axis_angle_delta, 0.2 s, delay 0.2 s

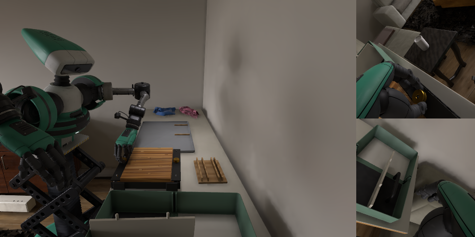R 401 -523 297, -1 0 -100, 100 -2 -1, 96, tips 15 -12 123, 21 106 124, 4 106 125, -13 107 122, -28 104 102. L 379 -79 105, 2 -1 -100, 22 97 0, 16, tips 18 -32 124, 25 -64 125, 6 -62 125, -10 -43 56, -22 -42 51. Base. Camera 767 -884 566, -17 94 -30, 98 18 0

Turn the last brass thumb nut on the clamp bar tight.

right position: -0.1 0.0 0.0; thumb: 0.0 0.0 0.0; index: 0.0 0.0 0.0; ring: 0.0 0.0 0.0
left position: -0.2 0.0 0.0; rotation: 0.18 0.03 -0.98 0.6; gripper: 2.1; thumb: 0.0 0.3 0.0; index: 0.0 -0.3 0.0; middle: 0.0 -0.3 0.0; ring: 0.0 0.0 0.0; little: 0.0 0.0 0.0
base: 0.0 0.0 0.0
